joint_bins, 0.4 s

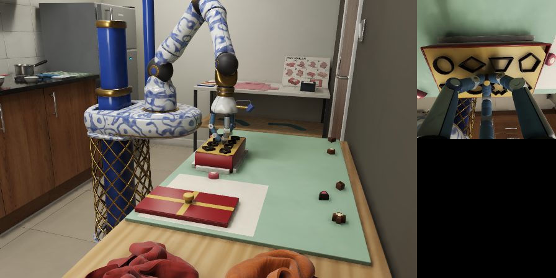R joints 5 34 -38 112 27 44 63, 405 -249 90, -2 -2 -100, -52 -85 2, 8, tips 0 -12 146, 11 6 146, -10 6 146. Torso joints 506. Base. Camera 670 -1343 424, -27 92 -29, 96 28 2

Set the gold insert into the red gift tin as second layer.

133 128 131 130 132 125 122 0 128 128 128 128 128 128 128 128 128 128 128 128 128
